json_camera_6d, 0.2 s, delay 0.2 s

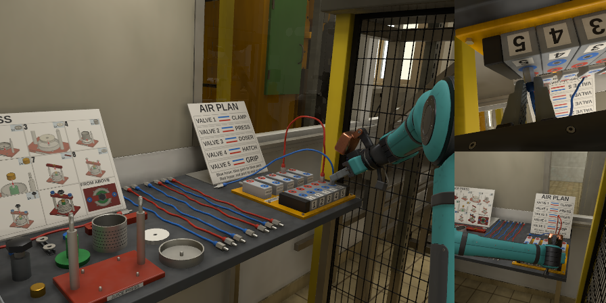R 345 80 1182, -57 43 70, -72 15 -67, 12. Base. Camera 402, 4 -97 -22
{"arm": {"position": [0.345, 0.080, 1.182], "rotation": [0.391, 0.892, -0.227, -0.724, 0.146, -0.675], "gripper": 0.012}, "base": [0.000, 0.000, 0.000]}

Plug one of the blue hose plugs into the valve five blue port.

{"arm": {"position": [0.345, 0.080, 1.182], "rotation": [0.392, 0.891, -0.228, -0.724, 0.146, -0.674], "gripper": 0.027}, "base": [0.000, 0.000, 0.000]}
